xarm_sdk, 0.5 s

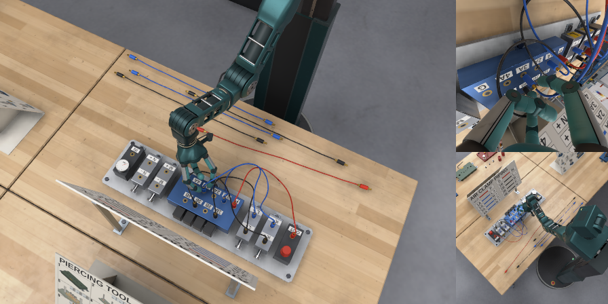R 600 -10 90, 40 55 -73, 43 59 68, 29, tips 0 29 107, 17 10 153, -17 10 152. Base. Camera 975 245 1233, -40 -19 -90, -46 89 2
arm.set_servo_cartesian([599.5, -10.2, 90.3, 136.9, 0.0, 143.7])
arm.set_gripper_position(169)
arm.move_thumb(0.0, 29.4, 106.6)
arm.move_index(17.2, 9.9, 152.7)
arm.move_middle(-17.2, 9.9, 152.0)
base.move(0.0, 0.0, 0.0)

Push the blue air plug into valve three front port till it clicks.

arm.set_servo_cartesian([599.7, -10.1, 90.0, 136.7, -0.1, 143.9])
arm.set_gripper_position(72)
arm.move_thumb(0.0, 29.2, 106.7)
arm.move_index(4.9, 3.0, 149.8)
arm.move_middle(-6.0, 3.6, 150.3)
